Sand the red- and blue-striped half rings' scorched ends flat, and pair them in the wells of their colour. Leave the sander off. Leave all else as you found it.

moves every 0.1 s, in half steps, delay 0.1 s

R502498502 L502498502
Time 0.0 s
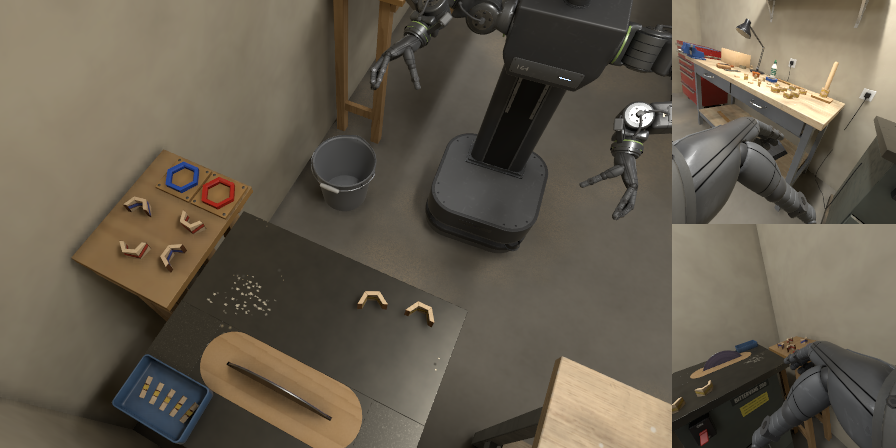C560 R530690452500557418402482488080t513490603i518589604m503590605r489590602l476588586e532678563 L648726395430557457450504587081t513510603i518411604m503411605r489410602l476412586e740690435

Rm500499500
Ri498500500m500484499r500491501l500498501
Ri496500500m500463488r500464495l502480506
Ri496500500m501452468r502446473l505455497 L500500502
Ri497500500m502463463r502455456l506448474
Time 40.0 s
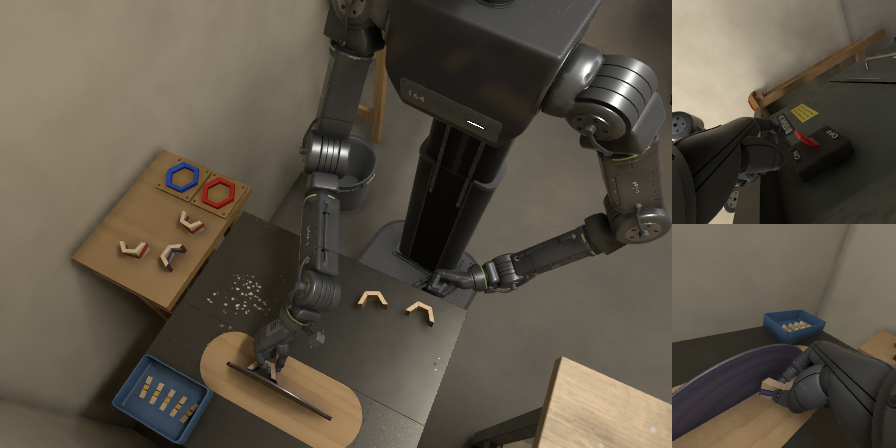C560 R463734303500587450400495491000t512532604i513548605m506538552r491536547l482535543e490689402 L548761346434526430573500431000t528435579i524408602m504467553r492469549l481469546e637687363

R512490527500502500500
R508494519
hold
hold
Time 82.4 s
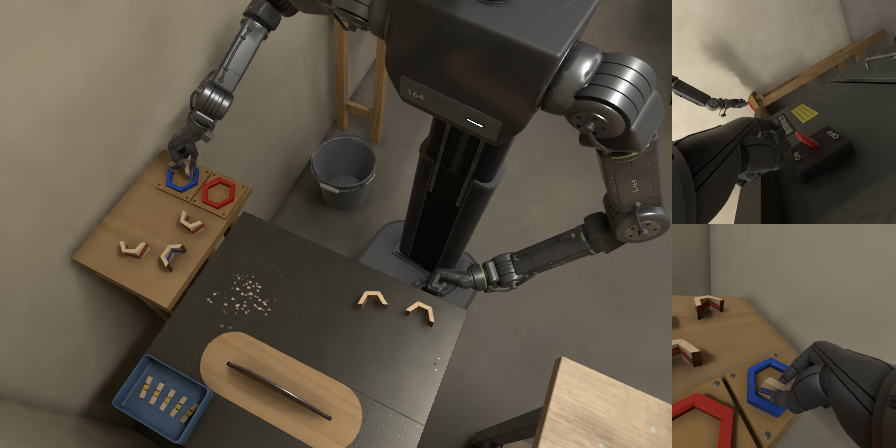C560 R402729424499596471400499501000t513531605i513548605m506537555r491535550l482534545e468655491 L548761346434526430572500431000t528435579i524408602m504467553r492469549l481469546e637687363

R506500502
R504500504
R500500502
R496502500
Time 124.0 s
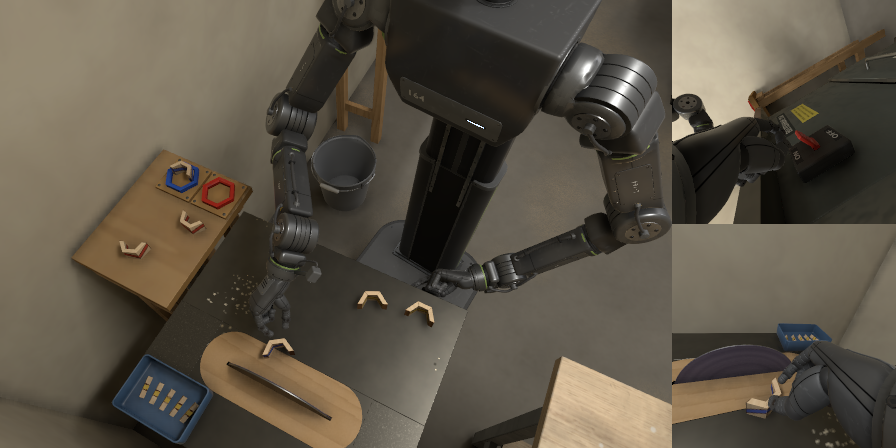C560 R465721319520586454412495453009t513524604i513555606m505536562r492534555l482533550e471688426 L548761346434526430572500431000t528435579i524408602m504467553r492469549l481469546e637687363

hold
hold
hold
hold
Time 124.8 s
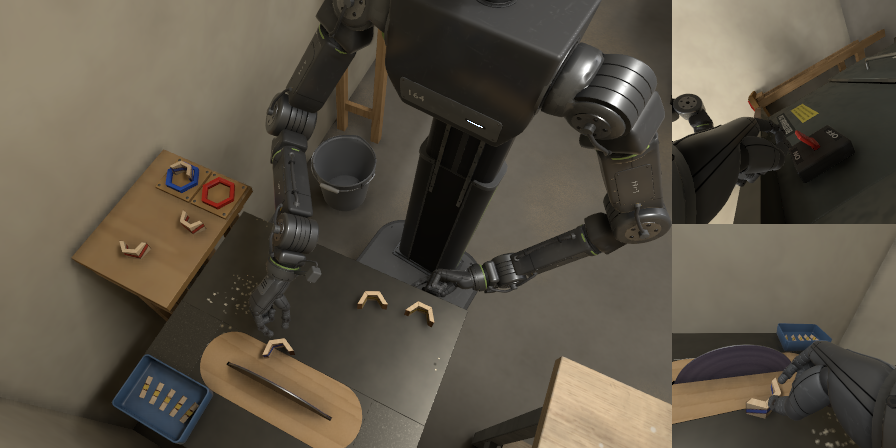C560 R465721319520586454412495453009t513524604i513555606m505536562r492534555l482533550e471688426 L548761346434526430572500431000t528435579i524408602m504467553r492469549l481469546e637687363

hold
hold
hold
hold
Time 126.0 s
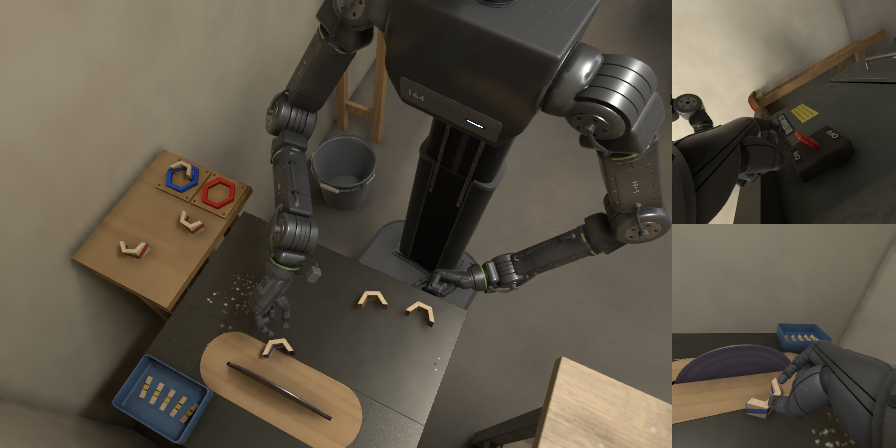C560 R465721319520586454412495453009t513524604i513555606m505536562r492534555l482533550e471688426 L548761346434526430572500431000t528435579i524408602m504467553r492469549l481469546e637687363

hold
R506514494500492500500
R511530485500482500500
R515546481500476500500
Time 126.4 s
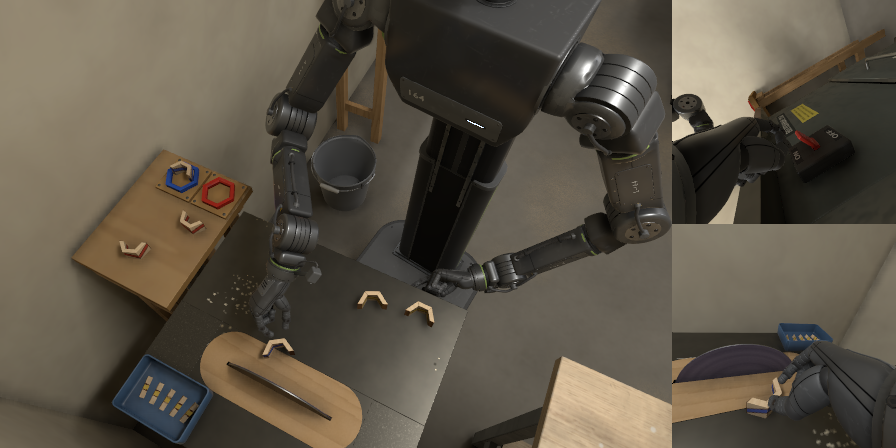C560 R465722319520587454413495452009t513524604i513555606m505536562r492534555l482533550e471688426 L548761346434526430572500431000t528435579i524408602m504467553r492469549l481469546e637687363

R515554483500476500500
R511552489500482500500
R508546495
R504530500
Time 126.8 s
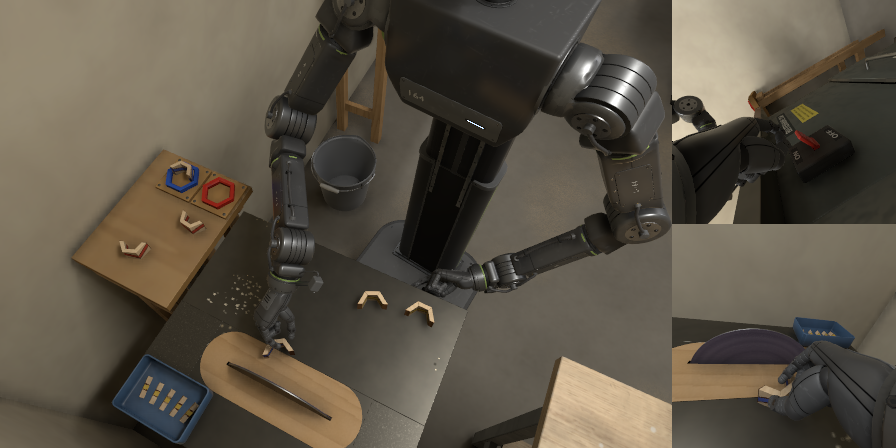C560 R468731316526587457419495441009t513524604i513555606m505536562r492534555l482533550e471688424 L548761346434526430572500431000t528435579i524408602m504467553r492469549l481469546e637687363

hold
hold
hold
hold
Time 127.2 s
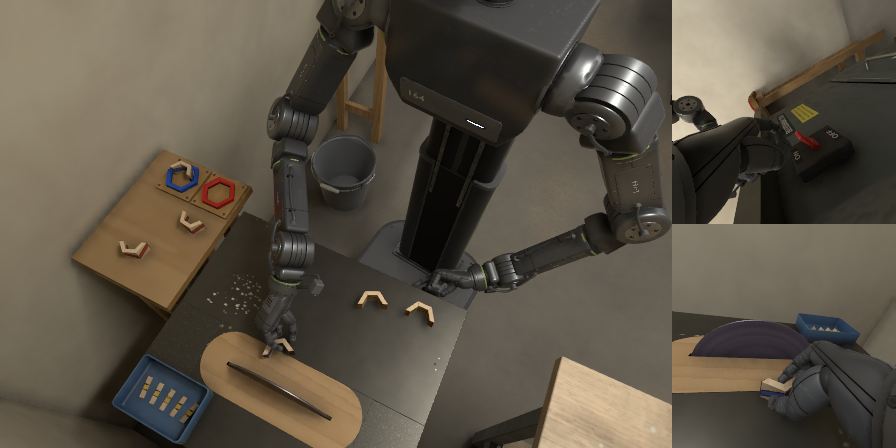C560 R468734316526587458420495440009t513524604i513555606m505536562r492534555l482533550e472688423 L548761346434526430572500431000t528435579i524408602m504467553r492469549l481469546e637687363

hold
hold
hold
Rt500504500i500494499
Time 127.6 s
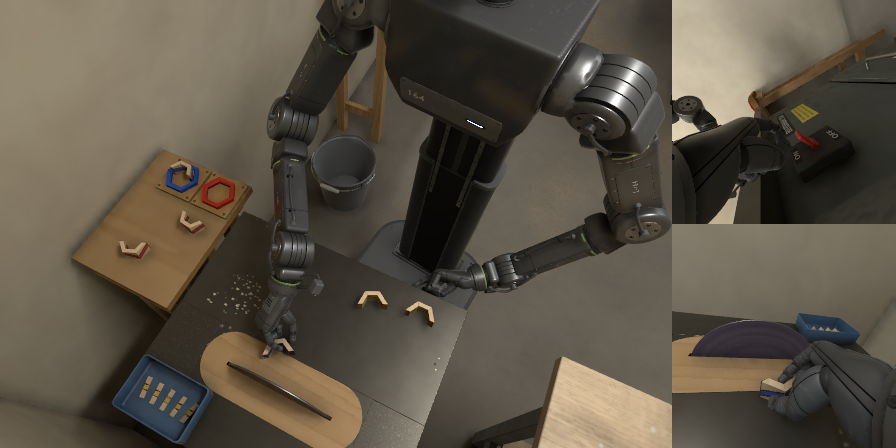C560 R468734316526587458420495440009t513524604i513555606m505536562r492534555l482533550e472688423 L548761346434526430572500431000t528435579i524408602m504467553r492469549l481469546e637687363

hold
Rt500504500i500494500
Rt500504500i500496500
Rt500504500i500496500
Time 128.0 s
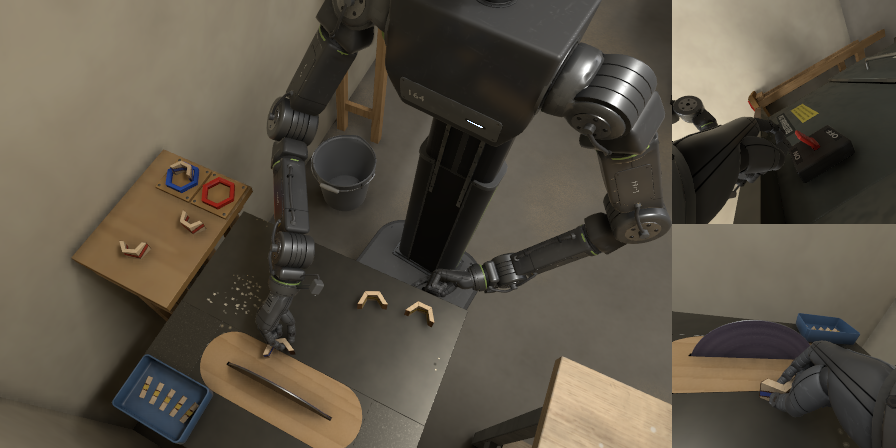C560 R468734316526587458420495440002t513528604i513550605m505536562r492534555l482533550e472688423 L548761346434526430572500431000t528435579i524408602m504467553r492469549l481469546e637687363

Rt500504500i501494500
Rt500502499i500497499
Rt500506498i501492497m500500498r500500499l500500499
Rt501511496i502488494m501500497r500500497l501500498
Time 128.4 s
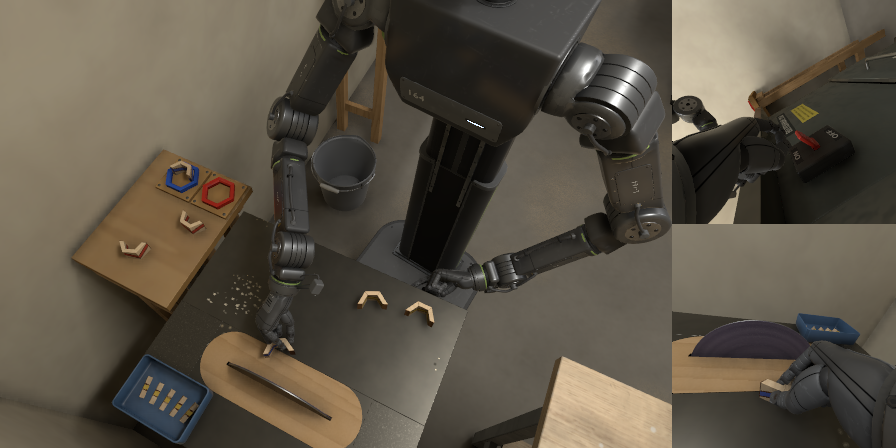C560 R468734316526587457420495440000t513529605i513547606m505536562r492534555l482533550e472688423 L548761346434526430572500431000t528435579i524408602m504467553r492469549l481469546e637687363

Rt501514495
Rt502518495i502488495m500500497l501500498
Rm500500497r500500498l500500498
Rt502514496i503485495r500500498
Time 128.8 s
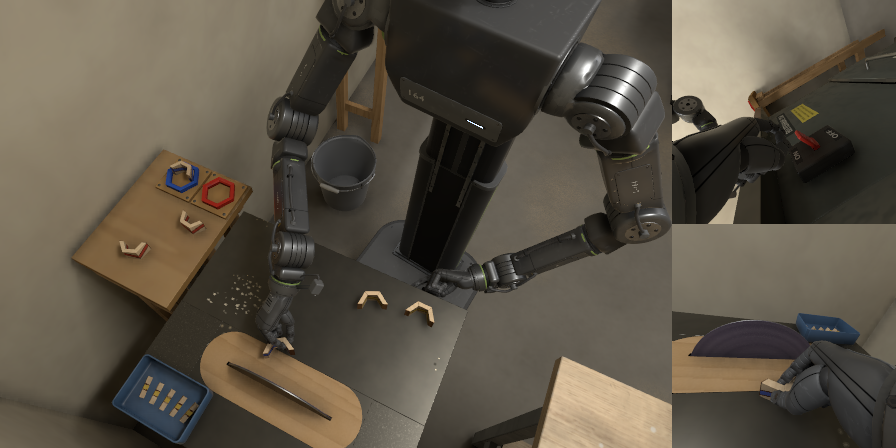C560 R468734316526587458420495440000t513531604i513547606m505536559r492534553l483533548e472688423 L548761346434526430572500431000t528435579i524408602m504467553r492469549l481469546e637687363

Rm500500497r500500498l500500498
hold
Rm500500497r500500498l500501498
R500498502
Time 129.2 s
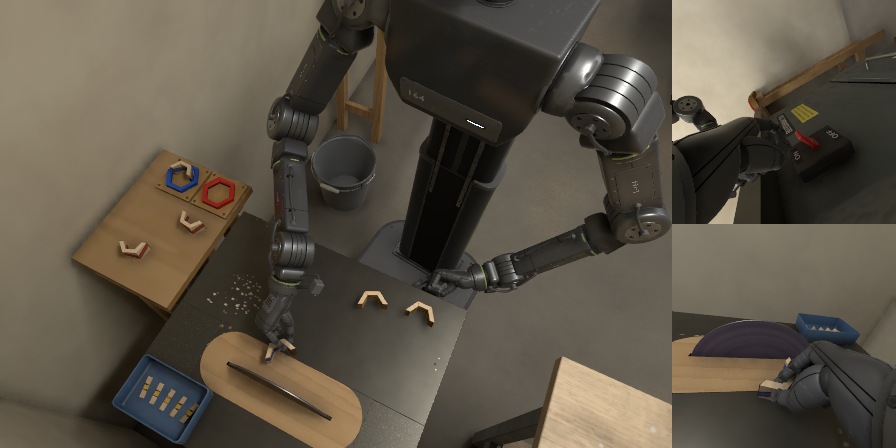C560 R468734316526587458420495440000t513532605i517547607m505536556r492534551l482533546e472688423 L548761346434526430572500431000t528435579i524408602m504467553r492469549l481469546e637687363

R500486502
R500470502500502500500t503513496i499484494m500501499r499501498l500501498
R500458500500512500500e500500498
R502460496500528500500e519510488
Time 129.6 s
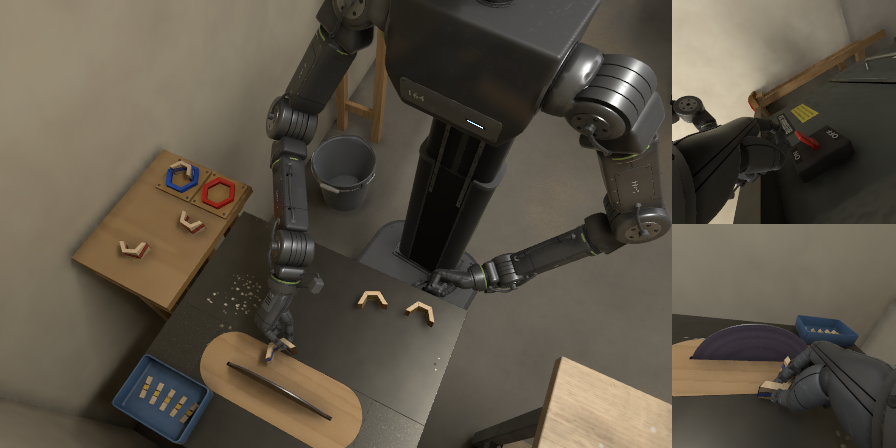C560 R468731316526587457419495441000t512531605i517547607m505537554r492534548l482534544e471688424 L548761346434526430572500431000t528435579i524408602m504467553r492469549l481469546e637687363

R503470492500544500500e542518477
R505484490500552500500t504515495m500501499r500501499l500501500
R503492490500556500500
R503496490500556500500
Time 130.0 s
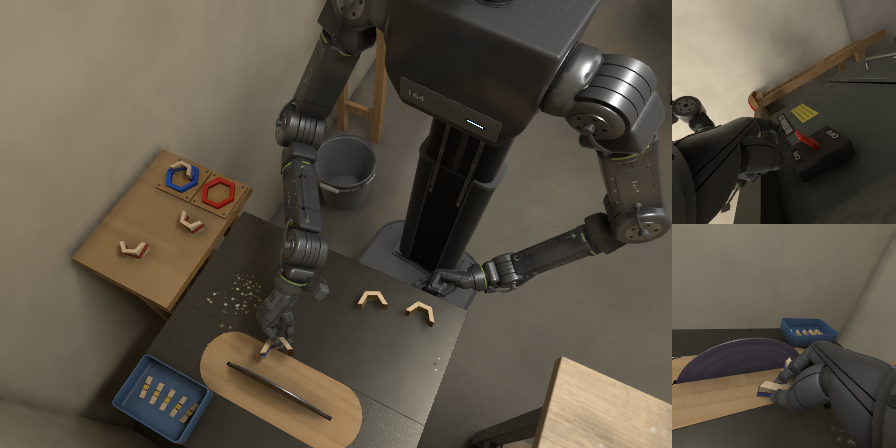C560 R468727314516587453408496461000t513531605i517546606m505538553r491535547l482535543e476690421 L548761346434526430572500431000t528435579i524408602m504467553r492469549l481469546e637687363

R501500486500556502500
R500506480500556502500t505515495r500501500
R494516470500548502500
R487526461500534500500
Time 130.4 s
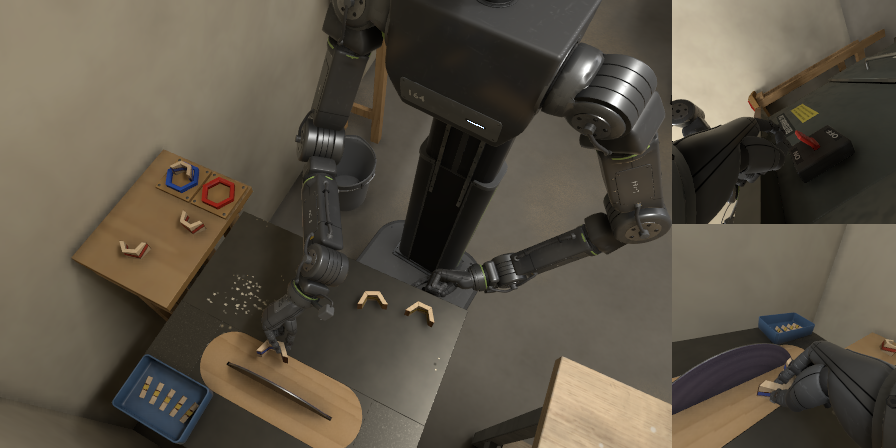C560 R467727311501587450400495491000t513531605i517546607m505538552r492536547l482535543e487693413 L548761346434526430573500431000t528435579i524408602m504467553r492469549l481469546e637687363

R483530459
R483528463500508500500
R486520475
hold
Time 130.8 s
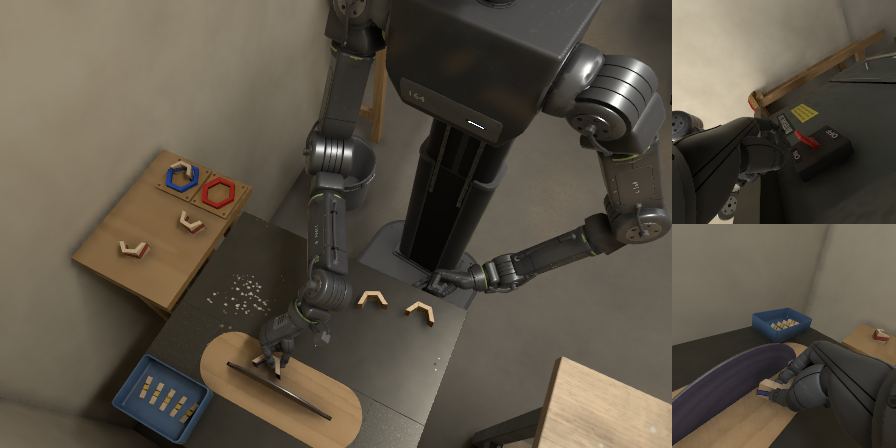C560 R464732304495587451400495503000t515530605i517546607m505538552r492536547l482535543e492690402 L548761346434526430573500431000t528435579i524408602m504467553r492469549l481469546e637687363

hold
hold
hold
hold
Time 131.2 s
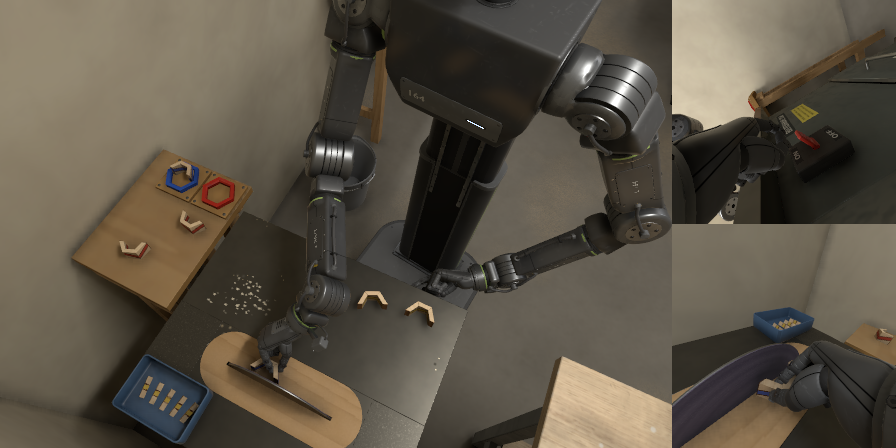C560 R464733303495587451400495503000t515530605i517546607m505538552r492536547l482535543e492689400 L548761346434526430572500431000t528435579i524408602m504467553r492469549l481469546e637687363

hold
hold
R496502504498498500500
R494504506498494500500t504516494i500483493
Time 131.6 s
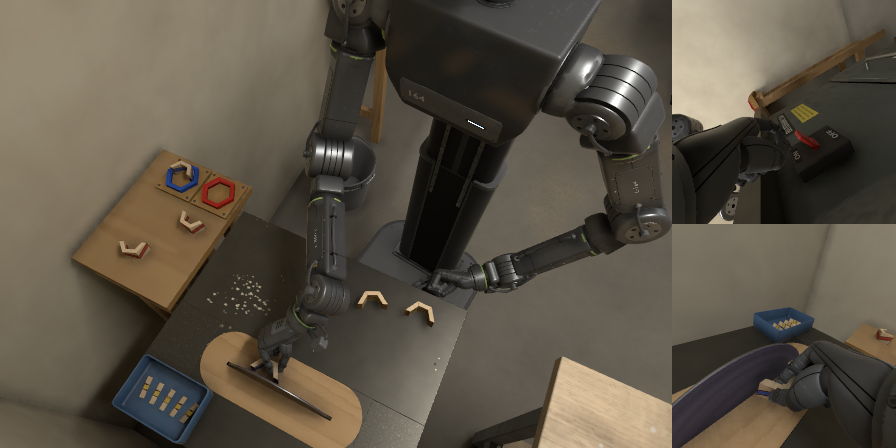C560 R464733303495587451400495503000t515530605i517546607m505538552r492536547l482535543e492689400 L548761346434526430572500431000t528435579i524408602m504467553r492469549l481469546e637687363

R494508506498492500500
R496508504500492500500
R498506502500492500500i502485494
R496504500
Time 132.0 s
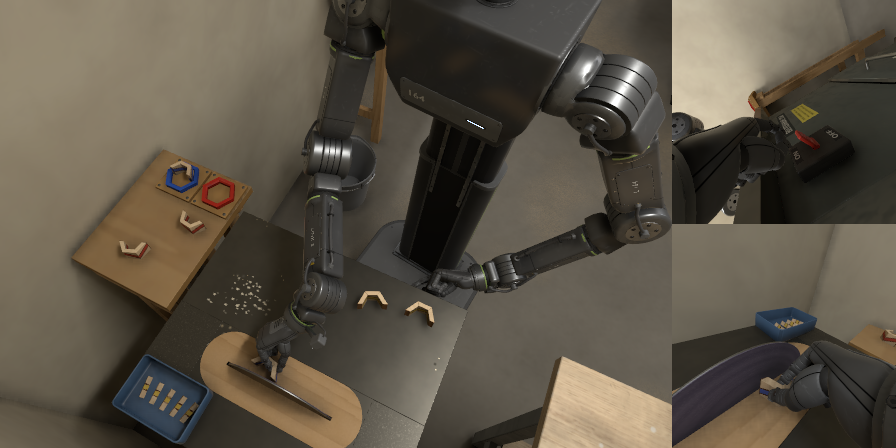C560 R463734304496586450400495499000t516531605i514546606m505538552r492536547l482535543e491689401 L548761346434526430572500431000t528435579i524408602m504467553r492469549l481469546e637687363

R496504498500494500500e488496499
R496502496500494500500
R496502498500494500500
R496502498500494500500t500516494
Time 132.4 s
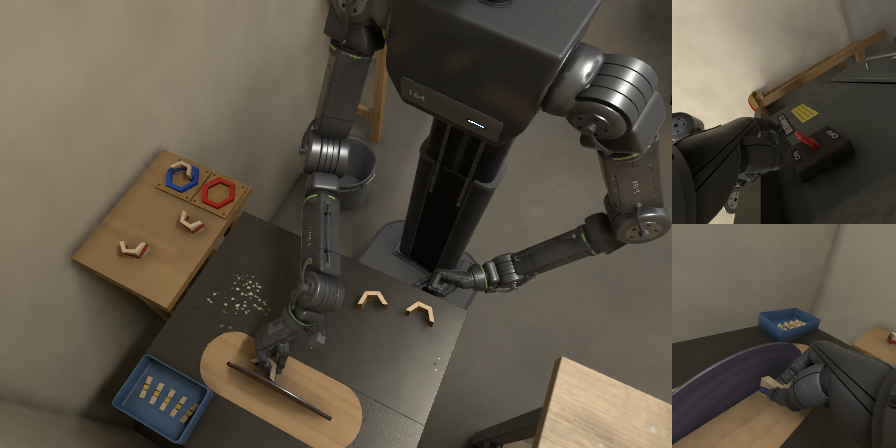C560 R463734303498586450400495495000t517530605i514546606m505538552r492536547l482535543e489689402 L549761346434526430572500431000t528435579i524408602m504467553r492469549l481469546e637687363

hold
hold
hold
R498502500
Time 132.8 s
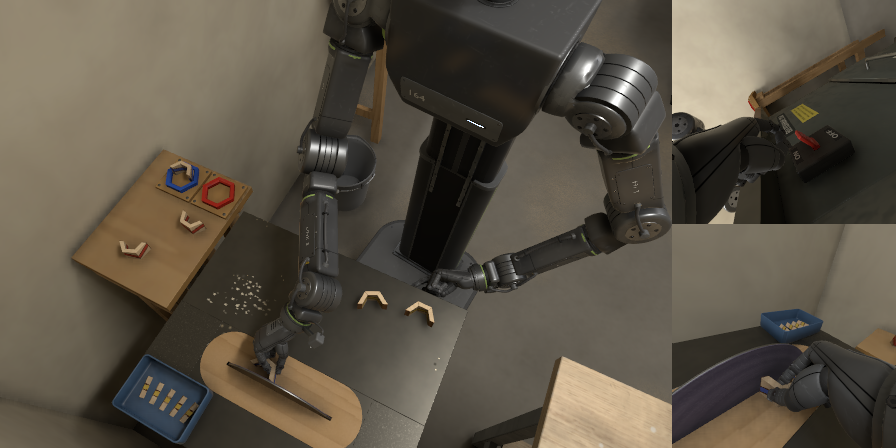C560 R462734303499586450400495493000t517530605i514546606m505538552r492536547l482535543e489689402 L548761346434526430572500431000t528435579i524408602m504467553r492469549l481469546e637687363

hold
R498502498t499516494i502485494
R498502498
R498502496
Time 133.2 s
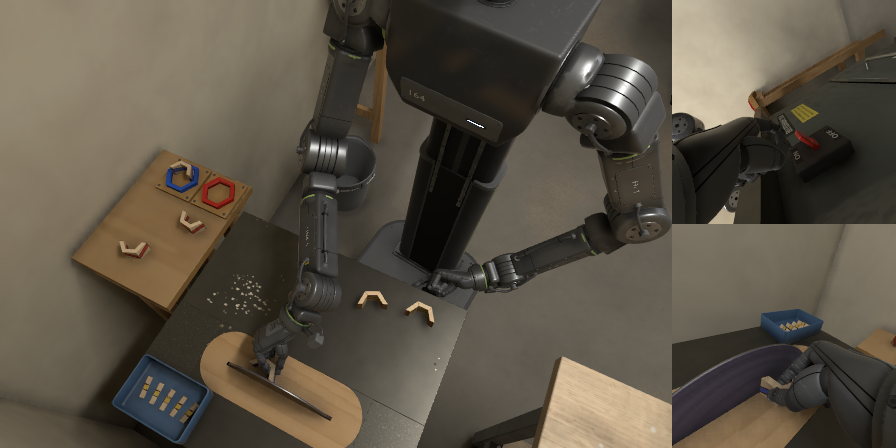C560 R462734302499586450400495493000t517530605i514546606m505538552r492536547l482535543e488688402 L548761346434526430572500431000t528435579i524408602m504467553r492469549l481469546e637687363

hold
R498502498
R498502498t498516494
R498502496
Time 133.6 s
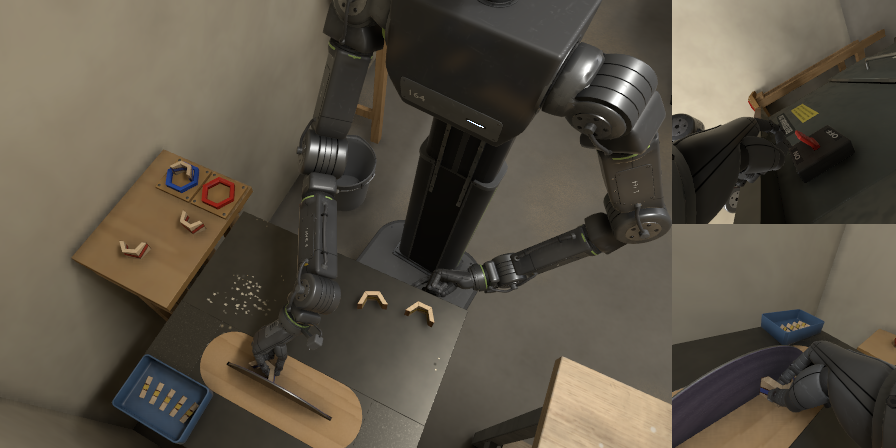C560 R462734302499586450400495493000t516530605i514546606m505538552r492536547l482535543e488688401 L548761346434526430572500431000t528435579i524408602m504467553r492469549l481469546e637687363

hold
hold
hold
hold
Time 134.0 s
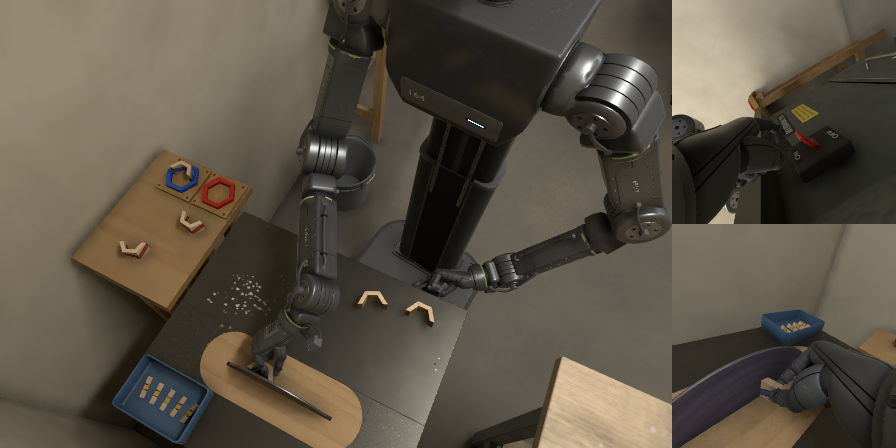C560 R461734301499586450400495493000t515530605i514546606m505538552r492536547l482535543e488688400 L548761346434526430572500431000t528435579i524408602m504467553r492469549l481469546e637687363

hold
hold
hold
hold
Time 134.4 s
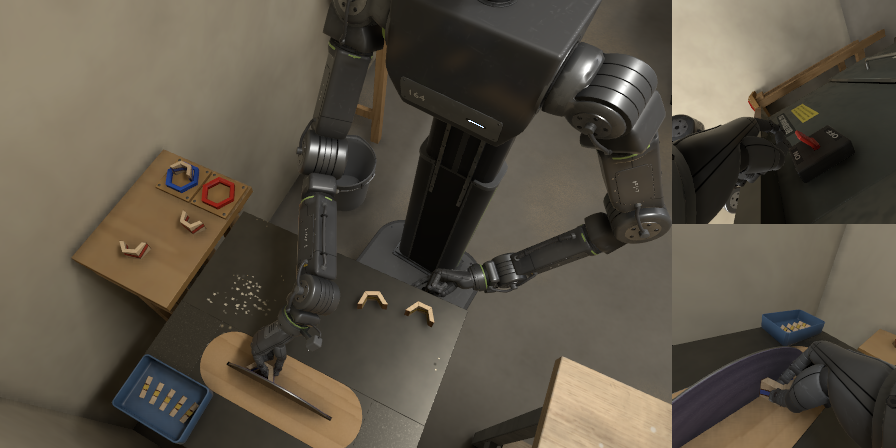C560 R461734301499586450400495493000t514531605i514546606m505538552r492536547l482535543e488688400 L548761346434526430572500431000t528435579i524408602m504467553r492469549l481469546e637687363

hold
hold
R500502500
hold
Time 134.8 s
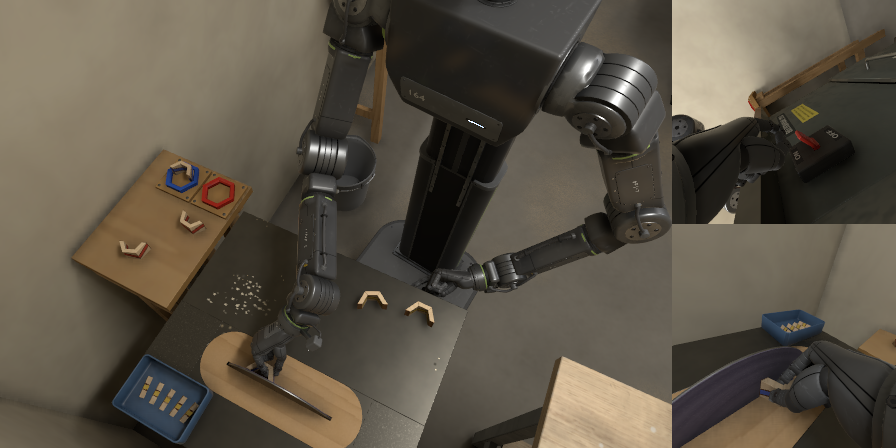C560 R461734301499586450400495493000t514531605i514547606m505538552r492536547l482535543e488688400 L548761346434526430572500431000t528435579i524408602m504467553r492469549l481469546e637687363

hold
hold
hold
hold
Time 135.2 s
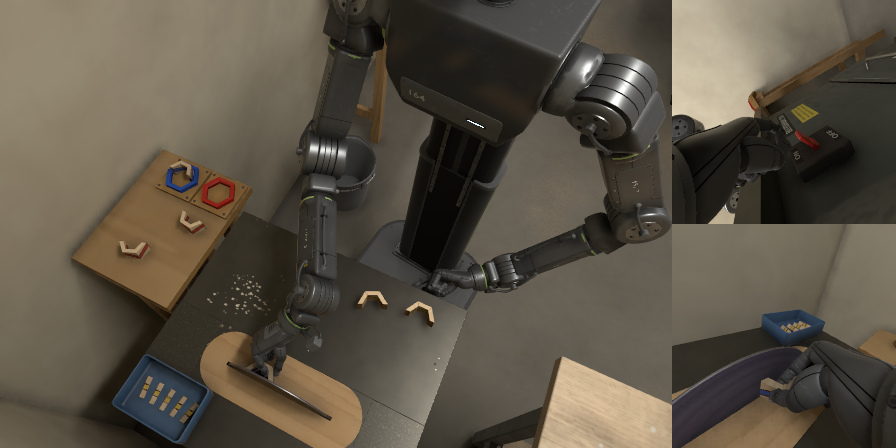C560 R461734301499586450400495493000t514531605i514547606m505538552r492536547l482535543e488688400 L548761346434526430572500431000t528435579i524408602m504467553r492469549l481469546e637687363

hold
hold
hold
hold
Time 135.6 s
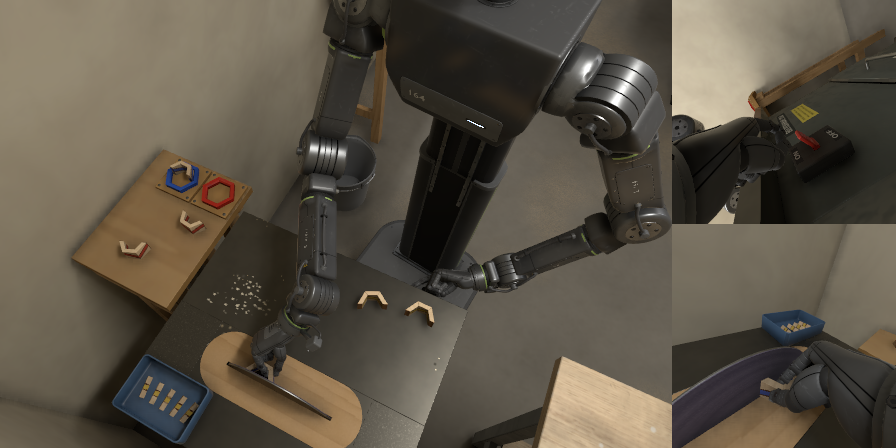C560 R461734301499586449400495493000t514531605i514547606m505538552r492536547l482535543e488688400 L548761346434526430572500431000t528435579i524408602m504467553r492469549l481469546e637687363

hold
hold
hold
hold
